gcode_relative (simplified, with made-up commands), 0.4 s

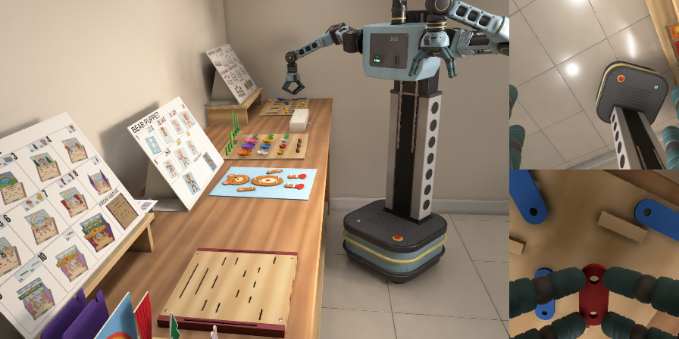R 42 -714 828, 0 0 -100, -92 39 0, 10, tips 19 -13 109, 19 13 109, -19 13 109, -19 -14 109. L 341 354 1086, 0 0 -100, 24 -97 0, 112, tips 19 66 131, 19 -66 131, -19 -66 131, -19 66 131. Base. Camera 1678 1171 1343, -53 -76 -37, -80 59 -7

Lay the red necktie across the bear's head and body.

T1 G91 G1 X-0.8 Y-0.5 Z-0.2 A0.0 B0.0 C0.0 S0.0
T2 G91 G1 X-1.3 Y-1.0 Z0.7
M100 (base) 4.2 3.1 0.0
